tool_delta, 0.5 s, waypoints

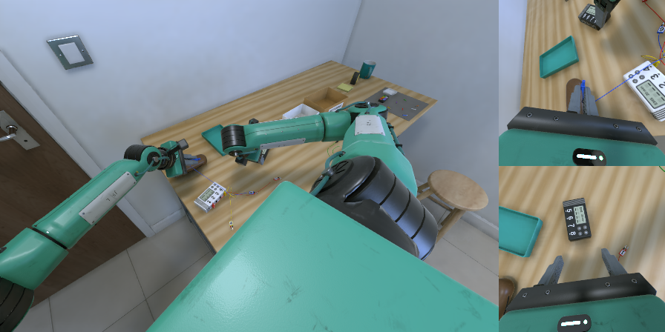R 8 566 535, 25 86 45, 92 -6 -39, 76. L -205 545 508, 41 69 60, 25 55 -80, 7. Camera 641, 0 75 66, 100 0 0

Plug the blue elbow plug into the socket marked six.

R509500535507524501500 L440510463472491476493
